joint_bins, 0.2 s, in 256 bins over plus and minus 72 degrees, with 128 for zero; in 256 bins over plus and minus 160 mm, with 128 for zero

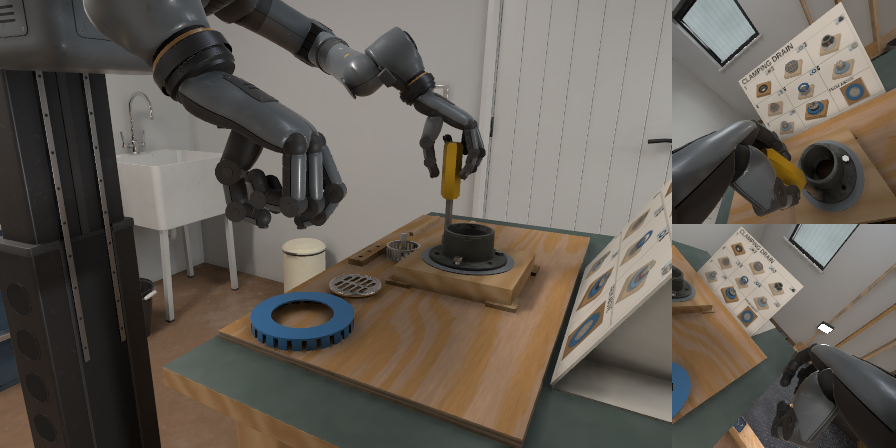R joints 80 86 -99 123 -131 41 -112, 481 -203 205, 1 0 -100, 99 16 1, 9, tips 17 29 107, 25 64 109, 6 44 75, -13 40 67. L joints 18 73 -45 124 25 -62 74, 529 272 192, 1 -1 -100, -99 -16 -1, 33, tips 17 -22 123, 26 -71 124, 6 -72 125, -13 -40 66. Torso joints 858. Base. Camera 690 -535 319, -41 87 -27, 91 42 0

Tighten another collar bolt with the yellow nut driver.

128 128 128 129 128 129 128 24 128 128 128 128 128 128 128 128 128 128 128 128 129 122 128 127 124 113 141 87 128 128 128 128 128 128 128 128 128 128 128 128 128 128 128 128
